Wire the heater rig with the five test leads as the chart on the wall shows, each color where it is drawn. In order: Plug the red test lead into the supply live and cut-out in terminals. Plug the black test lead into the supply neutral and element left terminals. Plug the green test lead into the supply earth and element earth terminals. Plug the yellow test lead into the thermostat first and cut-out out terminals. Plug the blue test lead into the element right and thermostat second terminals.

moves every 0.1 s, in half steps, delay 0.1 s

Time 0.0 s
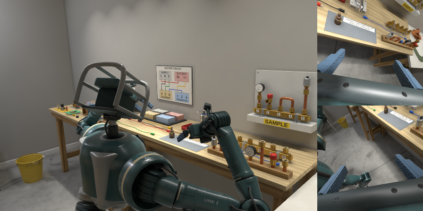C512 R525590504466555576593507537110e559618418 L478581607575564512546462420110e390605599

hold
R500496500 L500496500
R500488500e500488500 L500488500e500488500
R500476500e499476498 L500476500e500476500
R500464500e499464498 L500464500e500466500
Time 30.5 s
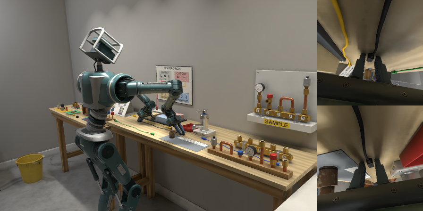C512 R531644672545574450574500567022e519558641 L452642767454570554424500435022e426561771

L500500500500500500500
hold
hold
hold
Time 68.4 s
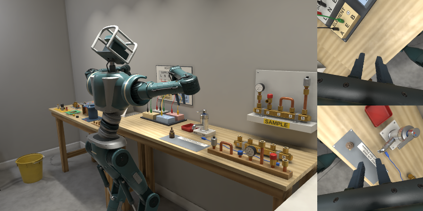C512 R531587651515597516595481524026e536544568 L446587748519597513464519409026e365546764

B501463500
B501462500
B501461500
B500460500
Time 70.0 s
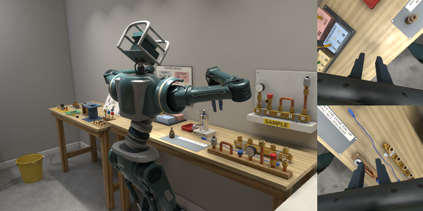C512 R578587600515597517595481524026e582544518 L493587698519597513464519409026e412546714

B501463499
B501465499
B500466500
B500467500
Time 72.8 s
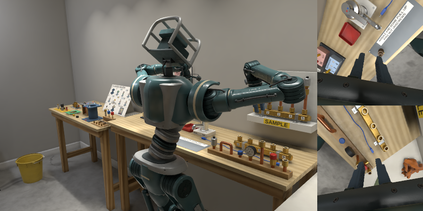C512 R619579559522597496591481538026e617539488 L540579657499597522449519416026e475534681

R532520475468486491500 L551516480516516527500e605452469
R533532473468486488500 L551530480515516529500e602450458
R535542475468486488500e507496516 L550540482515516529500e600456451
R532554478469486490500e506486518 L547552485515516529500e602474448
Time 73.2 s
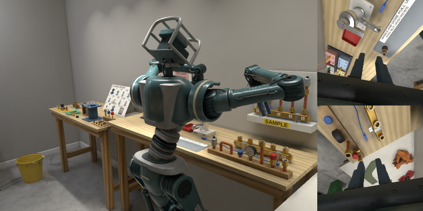C512 R626586553531592476585485551026e619539492 L551585653481592535436515425026e498524673

R530566478469486490500e506486524 L544564485516516527500e603504451
R525578480469486490500e511500533 L539578486516516527500
R526588482469486490500e517518541 L536586486515516529500
R522594487471486491500e521526547 L529592488513516527500
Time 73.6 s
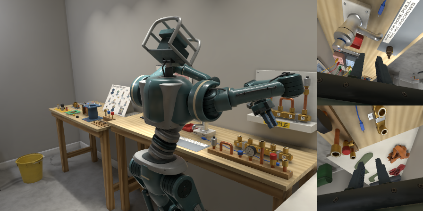C512 R632602549541581459578492562026e622539499 L559600650467582548425508434026e520529663

R515598489475488492500e520530554 L522596490512514523500
R509598492478490492500e518542555 L514598493510512519500
R507594495482492493500e515550550 L510596495508510515500
R505580497490496497500e510542538 L505580497506506508500
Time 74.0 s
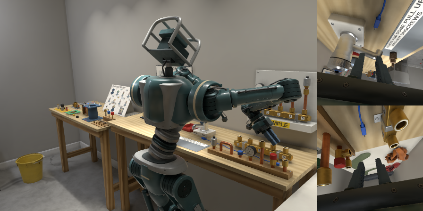C512 R634623547549571450572499569026e625548511 L563621648459571557419500441026e533544655

R503558500497498500500 L503558500503504503500
R500532500 L500532500
hold
hold
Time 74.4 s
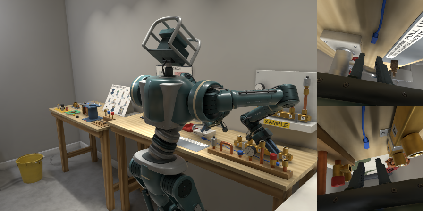C512 R635631547550570449572500570026e626551514 L563630648459570559418500443026e536549653

hold
R499500502
R499502502500500500497 L500502500500500500496
R498514499 L500514500500498500500
R498530499 L500530497500496500500
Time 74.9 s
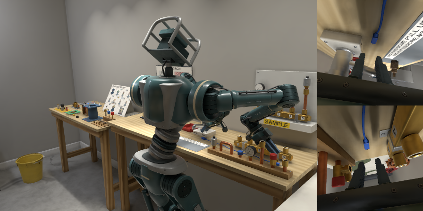C512 R634632547550570449572500570023e626552515 L563631648459570558418500442022e536550652

R498542499 L498542496
R500546500 L498546496499496502500
R500540500 L498540499
R500530500 L500530500
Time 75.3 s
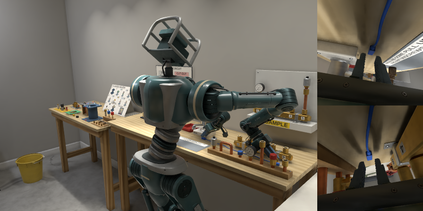C512 R634641547550570449572500570023e626557518 L563640647457570557420499440022e537557651

R500518500 L500516500
L500508500
L500502500
hold
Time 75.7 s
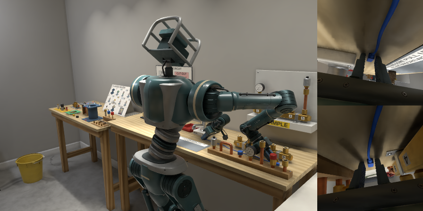C512 R634643547550570449572500570023e626558518 L563642648457570557420499440022e538559650

R500500500498500499477 L500500500500500500478
L500500500
R500500500500500500500
hold
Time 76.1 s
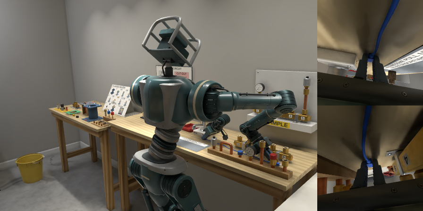C512 R634643547550570449572500570012e626558519 L563642648457570557420499440012e538559650

hold
hold
R497478503 L503476497
R495452506 L502452494
R490426512 L502428494
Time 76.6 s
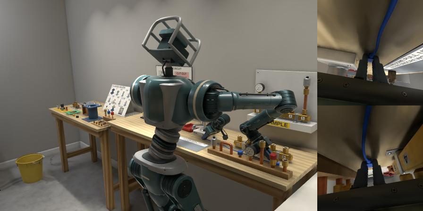C512 R634640547550570449571500570012e626556517 L564639647457570557420499440012e537555651

R486410517 L501412493
R483404520 L498404496
R482402521500502500500 L493404499501498498500
R479404524504506501500e494448500 L487404502500494494500e474422509
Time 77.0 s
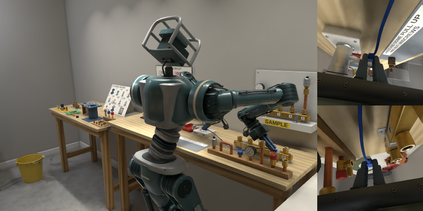C512 R631621551550570449571500570012e626547515 L563620646458570557420500440012e534542654

R477406527509510502500e489432507 L482406506498488490500e465414510
R473408532513512503500e484422510 L477410509496484486500e453420518
R469410536517514504500e479422509 L470414514496480483500e441430526
R464416543520518504500e474424512 L463418518496478480500e429422521
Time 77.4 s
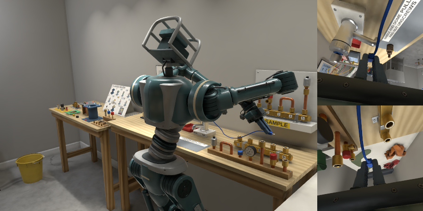C512 R626601557545575451576496564012e622531517 L559600647459575552426506433012e524525657

R461420548522520505500e470424516 L455422522497476479500e418426522
R457428550522520505500e470434519 L449432525495476478500e410444531
R454440553523520504500e477452520 L448444527494476476500
R453456555523520504500e485472521 L448458527495474478500
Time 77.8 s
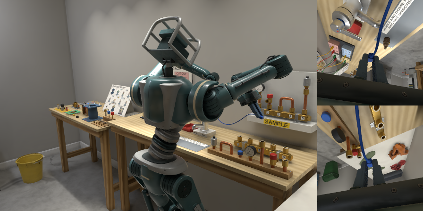C512 R617584567536584458585489551012e617518521 L549584652464583543440515421012e504512663

R454468553522518505500e488482524 L451468524497476479500
R462482547516514506500e491486526 L460482519497482485500
R470492538510508503500 L470490514498490490500
R485498521504504501500 L484498507
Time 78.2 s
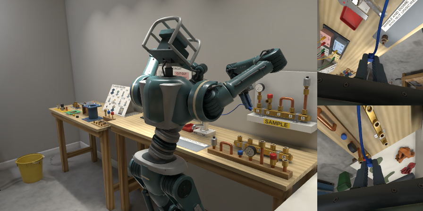C512 R608578578528590466591486539012e614514526 L539578656471589535455520413012e489511668

hold
L500500500
hold
hold
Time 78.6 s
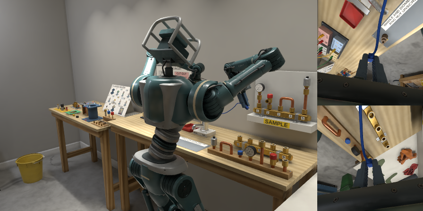C512 R607578580527590467592486538012e614514527 L538578657471589535456520413012e488511669

hold
hold
B500502500
B500504500
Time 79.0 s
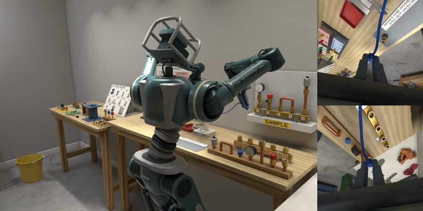C512 R607578580528590467592486538012e614514527 L538578657471589535456520413012e488511669

B500507500
B500509500
B500512500
B500514500
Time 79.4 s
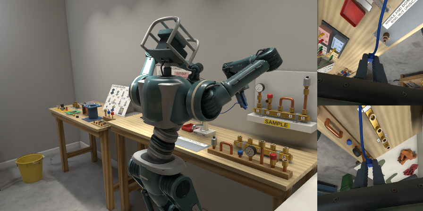C512 R604578582528590467592486538012e612514530 L535578660471589535456520413012e486511672

B499516500
B499518500
R498500499 B500520500
B500522501
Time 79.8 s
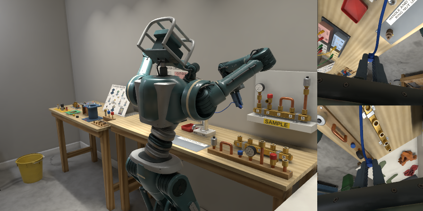C512 R599578588528590467592486538012e606514536 L530578665471589535456520413012e480511677

B500524501
B499526500
B499527500
B499529500
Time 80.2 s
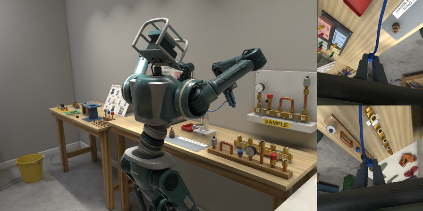C512 R591578596528590467591486538012e599514544 L522578673471589535456520412012e473511685

B500531500
B500533500
B500534501
B499535501
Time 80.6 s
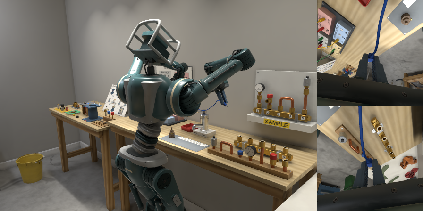C512 R582578607528590467591486538012e590514554 L513578684471589535456520412012e463511696

B499536500
B499537500
B500538501
B500539501
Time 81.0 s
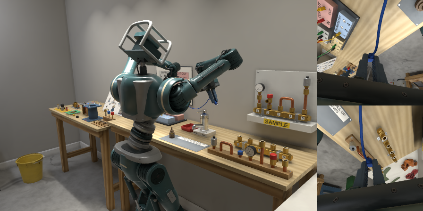C512 R571578619528590467591486538012e579514566 L502578696471589535456520412012e452511707

B499540500
B499540500
B499540500
B499541501
